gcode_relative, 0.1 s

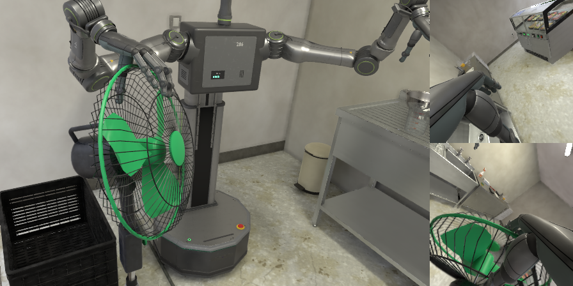R 711 -540 1284, 37 5 -93, 58 76 28, 114, tips 18 -13 147, 25 125 148, 4 125 148, -15 124 145, -33 115 127. L 688 495 1333, 0 0 -100, -100 0 0, 114, tips 18 13 147, 25 -124 148, 5 -124 149, -15 -125 145, -33 -123 122. Camera 1526 -752 1567, -80 41 -44, 42 90 8

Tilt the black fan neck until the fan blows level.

T1 G91 G1 X-0.1 Y-0.1 Z0.0 A0.0 B0.0 C0.0 S104.9
T1 M100 (little) -0.1 1.4 -0.4
T2 G91 G1 X0.0 Y-0.1 Z0.0
